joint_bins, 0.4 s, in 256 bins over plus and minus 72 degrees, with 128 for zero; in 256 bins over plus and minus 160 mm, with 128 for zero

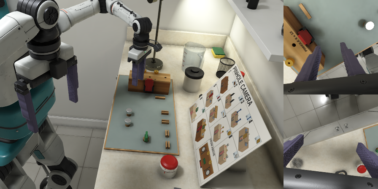R joints 132 48 -87 113 -49 108 -90, 312 -195 332, 0 0 -100, 29 96 0, 128. L joints 108 66 -104 111 97 -90 -151, 418 324 118, 0 0 -100, -25 -97 0, 46. Torso joints 362. Base. Camera 612 -649 789, -14 79 -60, 97 23 8

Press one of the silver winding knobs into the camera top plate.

128 128 128 128 128 128 128 255 123 107 126 132 127 138 145 92 128 128 128 128
